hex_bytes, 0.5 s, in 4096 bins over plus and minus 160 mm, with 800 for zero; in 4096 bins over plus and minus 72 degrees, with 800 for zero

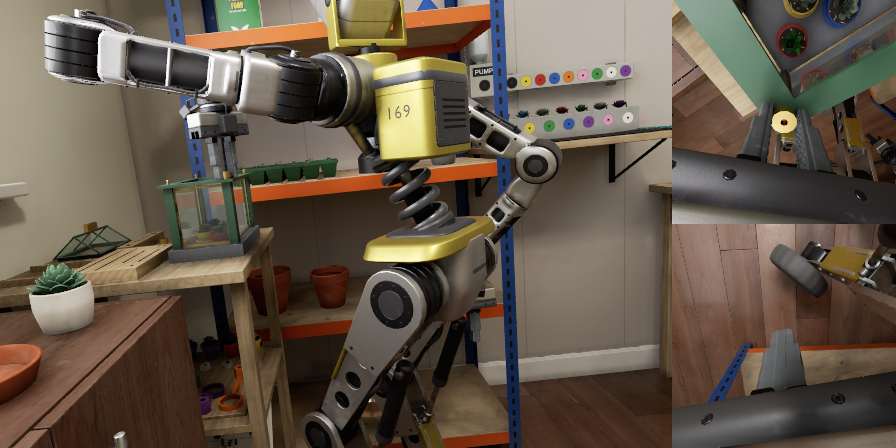R 302 505 1084, 0 99 -14, -98 -3 -20, 0. L -231 27 935, 0 100 0, 70 0 72, 22. Base. Camera 1033, -2 17 99, 99 10 0

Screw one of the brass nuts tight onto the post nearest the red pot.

800800800800800800FF5800800800800800800B57800800800
